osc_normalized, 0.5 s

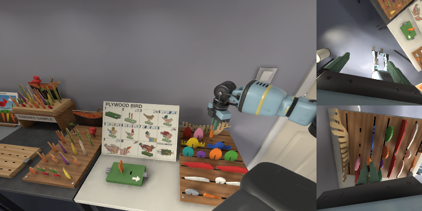R 440 -530 158, 0 -1 -100, -96 29 -1, 6. L 344 304 460, 0 0 -100, 0 -100 0, 110. Base. Head -28 32. Camera 144 -43 599, 74 -40 -53, -48 -88 0

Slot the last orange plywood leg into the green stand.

[0.118, 0.743, 0.025, 0.001, 0.001, 0.536, 1.00, 0.000, 0.000, 0.000, 0.000, 0.000, 0.000, -1.00, 0.000, 0.000, 0.000, 0.000, 0.000]
